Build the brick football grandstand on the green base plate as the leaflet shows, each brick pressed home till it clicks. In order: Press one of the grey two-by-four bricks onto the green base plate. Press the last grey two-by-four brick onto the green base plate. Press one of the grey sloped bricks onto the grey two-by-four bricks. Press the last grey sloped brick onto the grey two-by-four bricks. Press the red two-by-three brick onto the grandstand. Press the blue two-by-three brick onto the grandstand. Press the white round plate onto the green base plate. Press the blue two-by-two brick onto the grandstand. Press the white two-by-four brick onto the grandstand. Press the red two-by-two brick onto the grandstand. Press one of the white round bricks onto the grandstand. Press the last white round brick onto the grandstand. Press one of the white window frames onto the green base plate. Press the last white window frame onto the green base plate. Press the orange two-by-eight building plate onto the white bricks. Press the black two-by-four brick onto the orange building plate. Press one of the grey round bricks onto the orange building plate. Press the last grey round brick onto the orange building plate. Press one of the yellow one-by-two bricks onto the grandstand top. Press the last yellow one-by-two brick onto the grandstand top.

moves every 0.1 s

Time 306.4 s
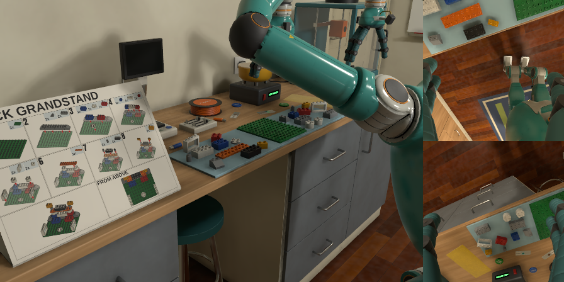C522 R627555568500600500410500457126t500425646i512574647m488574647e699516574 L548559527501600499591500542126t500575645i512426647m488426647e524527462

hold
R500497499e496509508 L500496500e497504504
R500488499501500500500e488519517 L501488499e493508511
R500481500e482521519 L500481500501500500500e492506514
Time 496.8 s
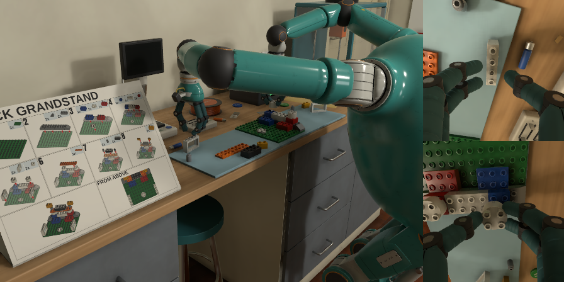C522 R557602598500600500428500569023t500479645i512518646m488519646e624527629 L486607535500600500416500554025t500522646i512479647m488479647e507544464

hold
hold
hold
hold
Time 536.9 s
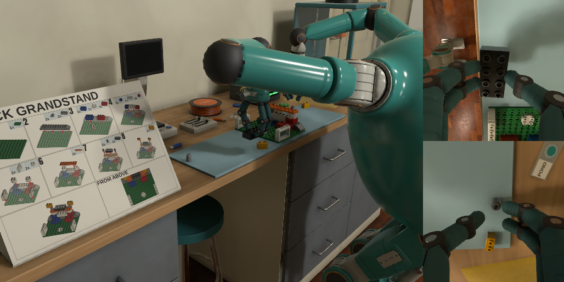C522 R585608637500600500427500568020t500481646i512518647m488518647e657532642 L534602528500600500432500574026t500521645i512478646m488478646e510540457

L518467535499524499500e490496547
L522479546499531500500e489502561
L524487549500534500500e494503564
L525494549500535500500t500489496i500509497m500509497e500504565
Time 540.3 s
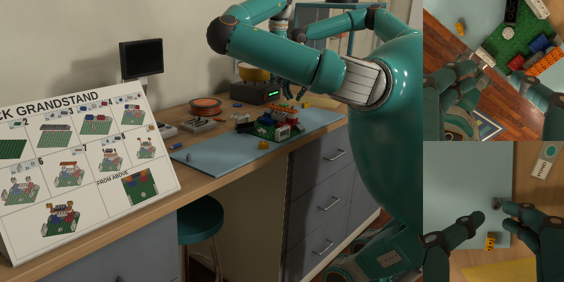C522 R585608637500600500427500568020t500481646i512518647m488518647e657531642 L552571560500600500504500600042t500530646i512471647m488471647e511532501

hold
L500500500
hold
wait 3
L498507502502500503500t500501500i500499500m500499500
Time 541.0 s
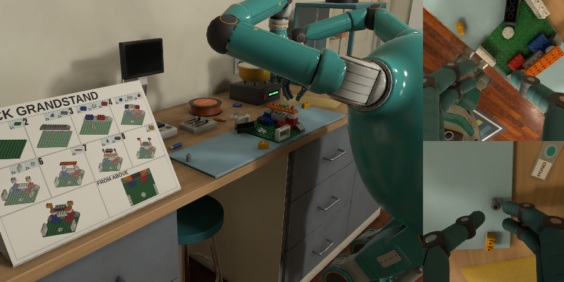C522 R585608637500600500427500568020t500481646i512518647m488518647e657531642 L553571561500600500504500600042t500530646i512471647m488471647e511531501

L495515504503499507500
L491526505505499511500
L489534507508498515500e498507501
L486542509510497518500e499510505
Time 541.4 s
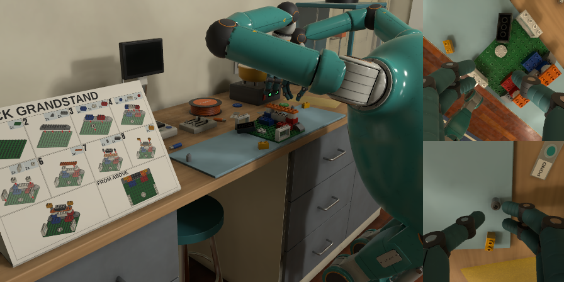C522 R584608637500600500427500568020t500481646i512518647m488518647e657531642 L548584563481598509502491600043t500531646i512471647m488470647e511534502

L485545511510497520500
L486543510509498519500
L489536508508499516500
L492527506506499511500
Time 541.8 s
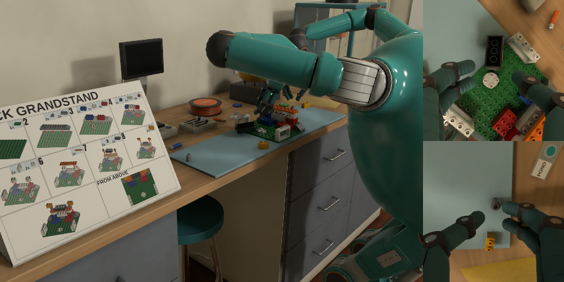C522 R585608637500600500427500568020t500481646i512518647m488518647e657531642 L542601567457588519503481598043t500531646i512471647m488470647e511541507

L495517504505499508500
L497508502
hold
hold
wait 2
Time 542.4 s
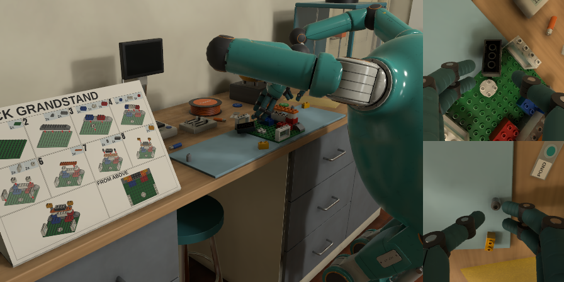C522 R585608637500600500427500568020t500481646i512518647m488518647e657531642 L541604568452585521504477597043t500531646i512471647m488470647e511544510

hold
hold
L494509501501502493500
L489518502503504487500
L487521503503503490500
